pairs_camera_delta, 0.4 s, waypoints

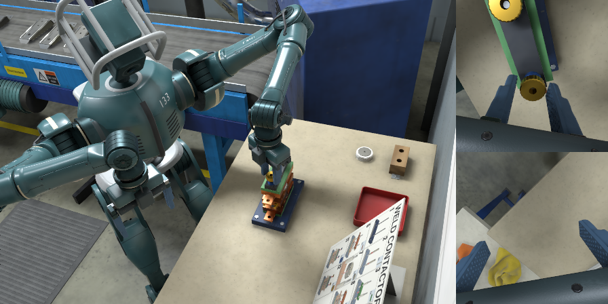R -181 145 1036, 11 71 69, 80 -48 37, 110. L 114 61 1229, 12 71 69, 61 50 -62, 37. Base. Camera 1076, -11 -71 -69

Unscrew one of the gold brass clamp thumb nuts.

R: position x=+0 y=+0 z=+0 | L: position x=+1 y=+1 z=+1 rotation rx=+2.0 ry=+13.3 rz=+12.9 | base forward=+0 left=+0 turn_left=+0.0
